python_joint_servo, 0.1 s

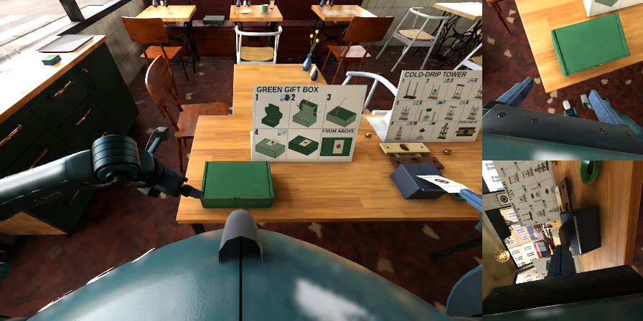R joints -21 42 40 69 -66 44 10, 385 -659 132, 94 0 -34, -34 -1 -94, 0. L joints 46 56 -62 135 -129 82 41, 379 161 194, 35 -19 -92, -49 -87 -1, 108. Torso joints 474. Base. Head 0 50. Camera 107 0 618, 64 0 -77, 0 -100 0
right.servo_j([-0.362, 0.724, 0.701, 1.211, -1.152, 0.768, 0.172])
right.gripper.move(0.000)
left.servo_j([0.803, 0.975, -1.074, 2.354, -2.253, 1.424, 0.718])
left.gripper.move(0.108)
torso.move(0.474)
base.move(0.000, 0.000, 0.000)
head.move(-0.001, 0.872)

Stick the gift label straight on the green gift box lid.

right.servo_j([-0.452, 0.753, 0.748, 1.311, -1.154, 0.748, 0.266])
